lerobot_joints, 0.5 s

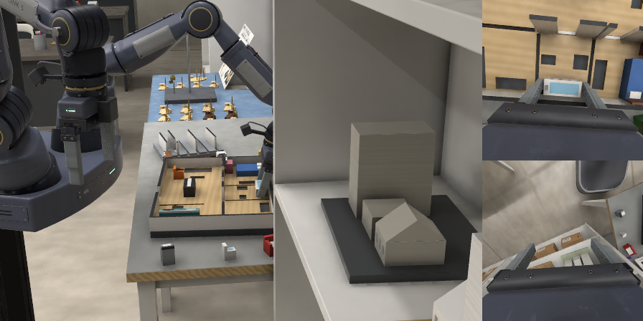R joints -4 9 -31 92 -14 72 -23, 386 -431 338, 0 0 -100, 0 100 0, 110. L joints 4 62 -12 72 -7 61 11, 512 260 41, -29 -8 -95, -26 96 -1, 76. Torso joints 590. Base. Camera 888 -1392 709, -24 91 -33, 97 25 -2
{"right_j1.pos": -4.3, "right_j2.pos": 8.6, "right_j3.pos": -31.5, "right_j4.pos": 91.5, "right_j5.pos": -14.1, "right_j6.pos": 72.5, "right_j7.pos": -23.3, "right_grip.pos": 100, "left_j1.pos": 4.3, "left_j2.pos": 62.3, "left_j3.pos": -12.3, "left_j4.pos": 71.7, "left_j5.pos": -7.5, "left_j6.pos": 60.7, "left_j7.pos": 11.2, "left_grip.pos": 69, "t1.pos": 589.8, "forward.pos": 0.0, "left.pos": 0.0, "turn_left.pos": 0.0}

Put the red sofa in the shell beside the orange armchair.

{"right_j1.pos": -4.3, "right_j2.pos": 8.6, "right_j3.pos": -31.5, "right_j4.pos": 91.5, "right_j5.pos": -14.1, "right_j6.pos": 72.5, "right_j7.pos": -23.3, "right_grip.pos": 100, "left_j1.pos": 0.4, "left_j2.pos": 56.5, "left_j3.pos": -12.0, "left_j4.pos": 74.2, "left_j5.pos": -8.7, "left_j6.pos": 63.2, "left_j7.pos": 10.8, "left_grip.pos": 89, "t1.pos": 589.8, "forward.pos": -0.2, "left.pos": -0.1, "turn_left.pos": 0.0}
